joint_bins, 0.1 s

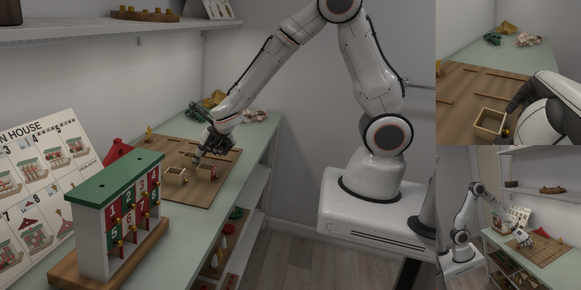R joints -4 24 124 -91 48 161, 623 -110 918, 47 -2 -88, -5 -100 0, 33, tips 22 29 177, 21 104 178, 9 62 105, -14 57 94, -30 55 85. Torso joints 568. Base. Camera 232 948 1427, 27 -88 -38, -94 -32 7

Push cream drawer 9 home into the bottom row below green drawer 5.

128 129 127 128 128 127 60 128 128 128 128 128 128 128 128 128 128 128 128 128 128 128 128 128 128 128
